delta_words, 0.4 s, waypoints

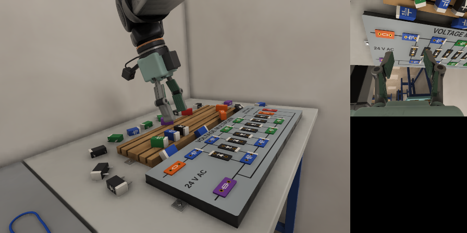R -11 122 439, 26 96 -6, 44 -7 90, 56. Base. Camera 256, -3 30 95, 100 9 0

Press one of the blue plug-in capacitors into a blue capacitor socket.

R left 29 down 50 away 20 tipaway 1 cw 13 tipleft 8
